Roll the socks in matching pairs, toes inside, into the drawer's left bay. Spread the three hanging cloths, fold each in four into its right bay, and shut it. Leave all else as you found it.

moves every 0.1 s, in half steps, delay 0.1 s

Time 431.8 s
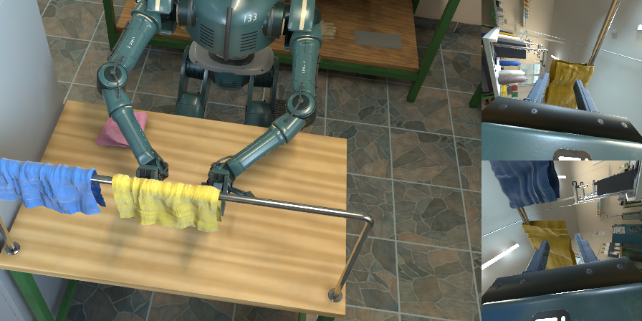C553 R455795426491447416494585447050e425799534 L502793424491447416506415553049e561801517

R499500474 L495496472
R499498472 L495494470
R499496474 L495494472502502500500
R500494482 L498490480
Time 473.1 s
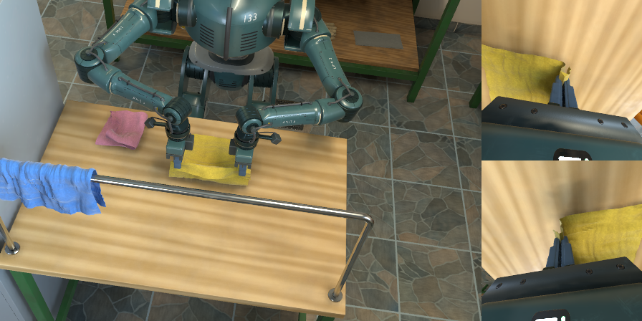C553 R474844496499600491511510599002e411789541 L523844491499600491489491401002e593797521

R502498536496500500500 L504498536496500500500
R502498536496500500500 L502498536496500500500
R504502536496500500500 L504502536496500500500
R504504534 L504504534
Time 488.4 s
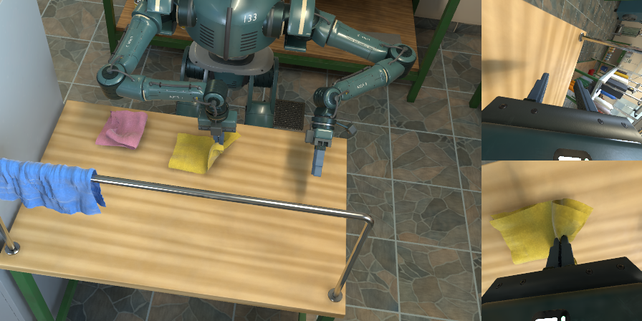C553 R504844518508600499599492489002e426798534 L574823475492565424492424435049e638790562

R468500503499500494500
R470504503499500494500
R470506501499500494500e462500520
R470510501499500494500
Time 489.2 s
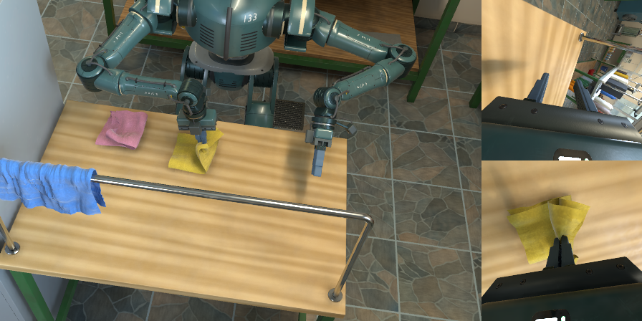C553 R491847519517598498598483489002e410800543 L574823475492565424492424435049e638790562

R472514501500500496500
R472516501499500494500
R474518501
R476520503500500496500
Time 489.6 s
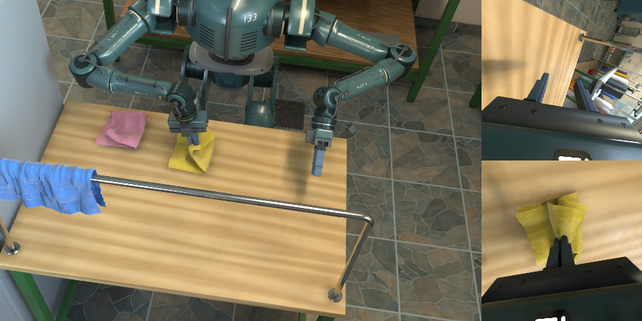C553 R485850520520598498597479489002e404802548 L574823475492565424492424435049e638790562

R478518502500500496500
R484514502
R490510501500500498500
hold
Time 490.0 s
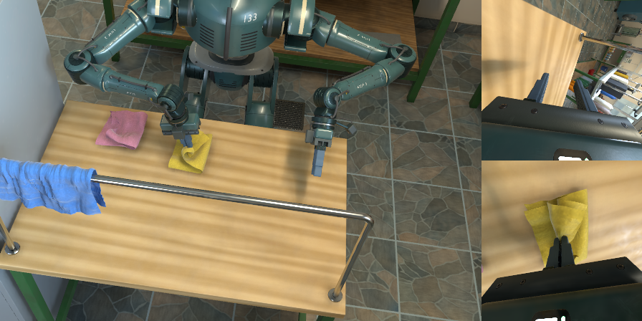C553 R481853520523597498597477489002e400803553 L574823475492565424492424435049e638790562

hold
hold
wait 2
R498500500500500502510
R498502500500500504506
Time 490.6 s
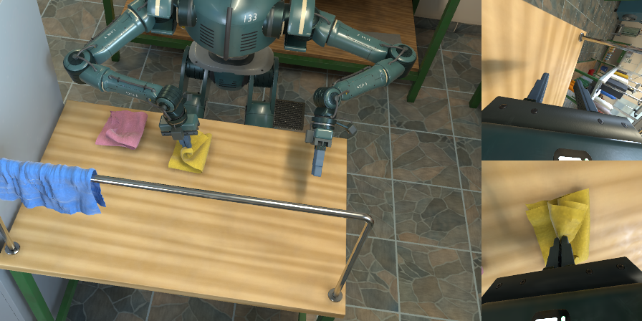C553 R480854520523597498597477489002e399804553 L574823475492565424492424435049e638790562

R496504500501500506508
R496504500501500508500
R494504501501500508512
R494506503501500508500
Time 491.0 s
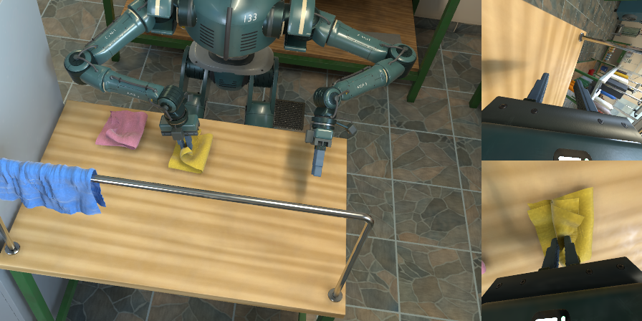C553 R479855520519598498598481489013e400803552 L574823475492565424492424435049e638790562

R494506503501500508500
R490506505501500510500
R487504505501500510500
R485504506501500510500
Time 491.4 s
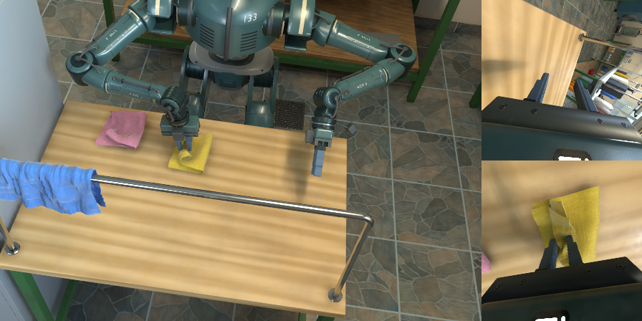C553 R478856521513599499599487489019e401803551 L574823475492565424492424435049e638790562

R482504504501500512503
R480504504
R478504504501500506500
R479504506
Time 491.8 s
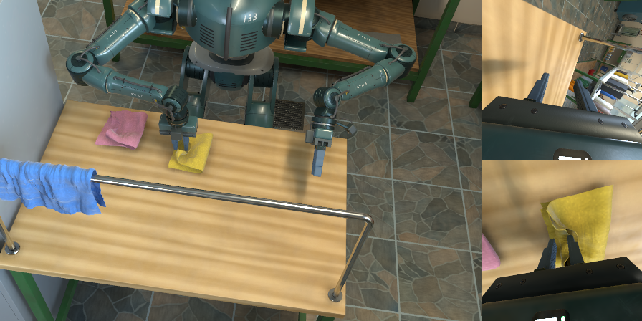C553 R474856522506600499599494489022e401802551 L574823475492565424492424435049e638790562

R481502506
R484500504
R490500501500500502500
hold
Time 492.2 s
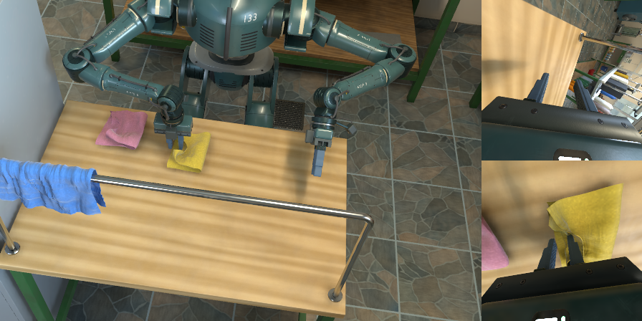C553 R470857523505600499599495489022e399802553 L574823475492565424492424436049e638790562

hold
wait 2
R496500500
R490500501
R484500502
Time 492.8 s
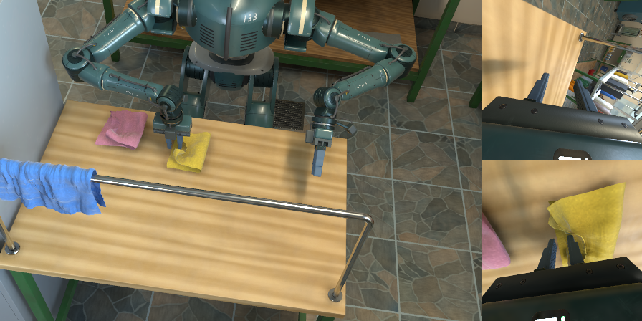C553 R470857523504600500599496489022e398802553 L574823475492565424492424435049e638790562

R480500504500500502500
R480500504
R478500502e487488511
R478496502500500502500
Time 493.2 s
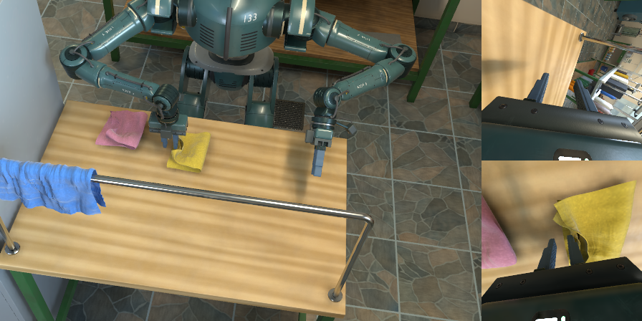C553 R466857524503600500599497489022e396801556 L574823475492565424492424435049e638790562

R480492502500500504503
R482488502
R486484500500500502506
R492480501
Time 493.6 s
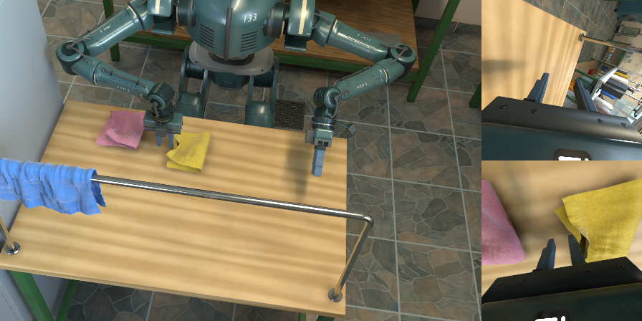C553 R462855524501600500599499489025e394799558 L574823475492565424492424435049e638790562

R498478500500500502504
R502476500
R506472497500500500504
R510470497
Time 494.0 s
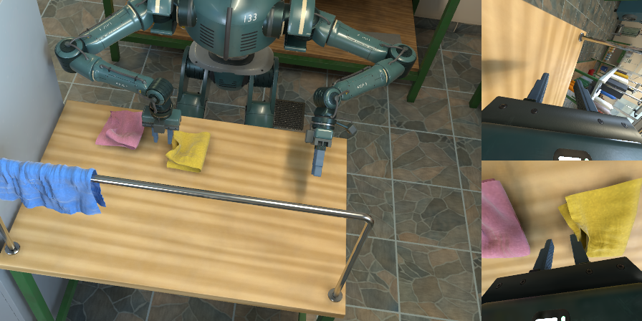C553 R461851524500600500599500489033e393797558 L574823475492565424492424435049e638790562

R514470496
R512476497
R508484497
R504492500
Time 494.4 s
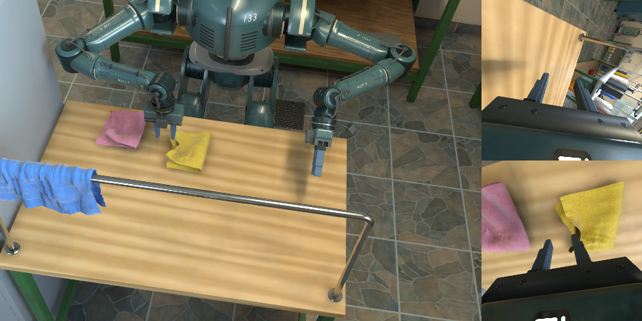C553 R463845523500600500599500489037e395795555 L574823475492565424492424435049e638790562

hold
hold
hold
R508500497500500500503
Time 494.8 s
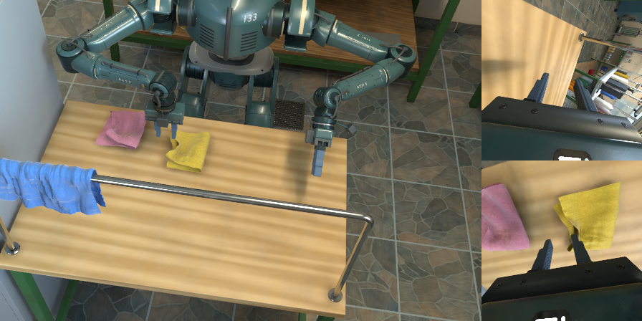C553 R463844523500600500599500489037e395794555 L574823475492565424492424435049e638790562

R515500494500500500505
R527500491
R537502488500500500503
R541502487
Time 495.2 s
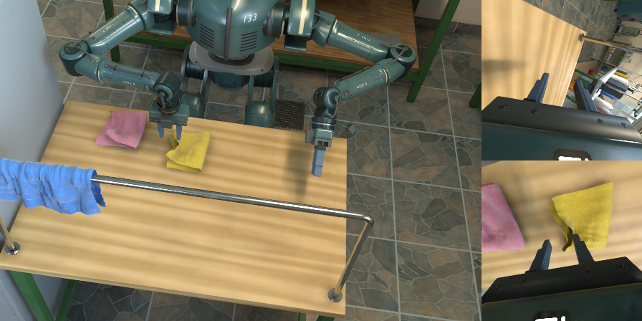C553 R468844522500600500599500489045e398795552 L574823475492565424492424435049e638790562

R541502485500500500503
R538502484
R536504484
R532506484
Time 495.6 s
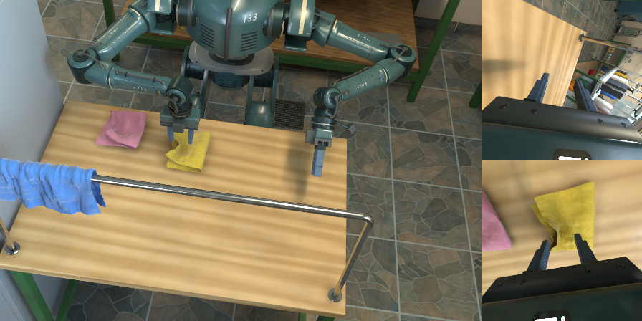C553 R476844519500600500599500489048e405796546 L574823475492565424492424435049e638790562

R531510485
R528520483
R526530483500500500503e525508485
R521536486
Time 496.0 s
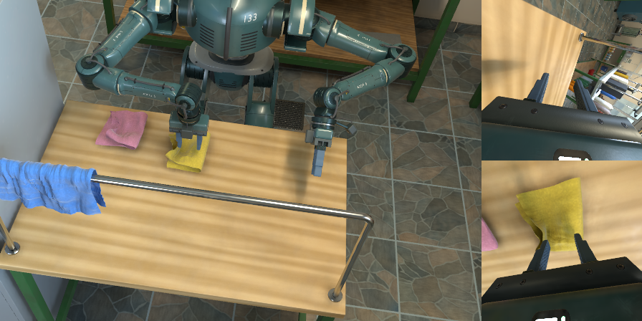C553 R482848515500600500599500489048e411797542 L574823475492565424492424435049e638790562

R513538489
R497538494
R484534500
R472522503
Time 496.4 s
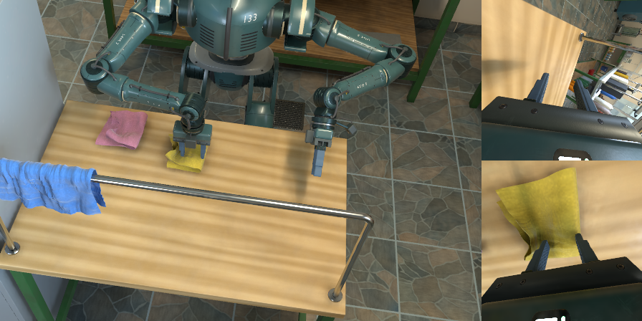C553 R484855513500600500599500489051e414800540 L574823475492565424492424435049e638790562

R466512504
R470506503
R480502502500500500497
R490500501500500500496
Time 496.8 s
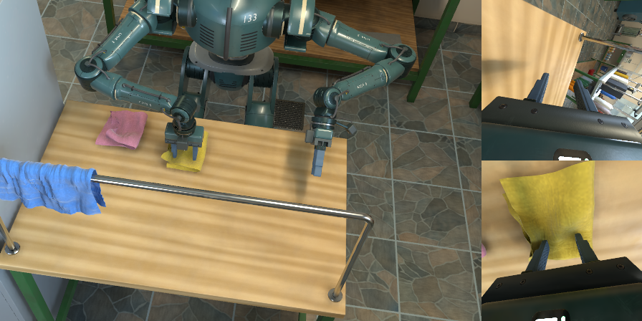C553 R478858514500600500599500489051e409801544 L574823475492565424492424436049e638790562

hold
R500500500502500500503
hold
hold
